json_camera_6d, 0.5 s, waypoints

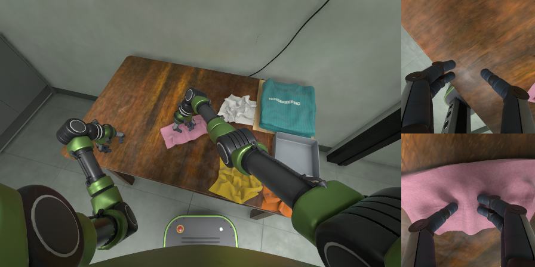R -83 -24 983, 2 49 87, 92 -34 18, 33, tips 0 -27 145, 12 24 146, -12 23 146. L -403 52 854, -9 42 90, 80 -51 32, 44, tips 0 31 146, 12 -30 147, -12 -30 147. Base. Head 0 60. Camera 859, 0 -50 -87
{"right": {"position": [-0.083, -0.024, 0.983], "rotation": [-0.386, -0.802, 0.456, 0.923, -0.343, 0.176], "gripper": 0.033, "thumb": [0.000, -0.027, 0.145], "index": [0.012, 0.024, 0.146], "middle": [-0.012, 0.023, 0.146]}, "left": {"position": [-0.403, 0.052, 0.854], "rotation": [-0.594, -0.750, 0.290, 0.800, -0.511, 0.315], "gripper": 0.044, "thumb": [0.000, 0.031, 0.146], "index": [0.012, -0.030, 0.147], "middle": [-0.012, -0.030, 0.147]}, "base": [0.000, 0.000, 0.000], "head": [-0.001, 1.049]}

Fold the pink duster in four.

{"right": {"position": [-0.074, -0.040, 0.961], "rotation": [-0.385, -0.801, 0.457, 0.923, -0.345, 0.173], "gripper": 0.039, "thumb": [0.000, -0.029, 0.145], "index": [0.012, 0.028, 0.146], "middle": [-0.012, 0.028, 0.146]}, "left": {"position": [-0.403, 0.052, 0.854], "rotation": [-0.594, -0.750, 0.290, 0.800, -0.511, 0.316], "gripper": 0.044, "thumb": [0.000, 0.030, 0.146], "index": [0.012, -0.030, 0.146], "middle": [-0.012, -0.030, 0.147]}, "base": [0.000, 0.000, 0.000], "head": [0.002, 1.049]}
